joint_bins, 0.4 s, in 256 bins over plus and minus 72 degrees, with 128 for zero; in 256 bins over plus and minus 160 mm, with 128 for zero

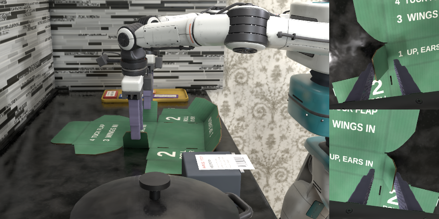R joints 93 35 -93 74 -82 83 -136, 567 -194 932, 2 14 -99, -10 -98 -14, 45. L joints 99 9 -108 52 -66 78 -146, 592 59 931, -2 -14 -99, -10 -99 14, 46. Torso joints 354. Base. Camera 539 1078 1291, -2 -96 -28, -100 2 0

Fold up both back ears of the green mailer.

119 130 136 129 138 113 124 90 119 132 139 130 136 116 124 91 127 128 128 128
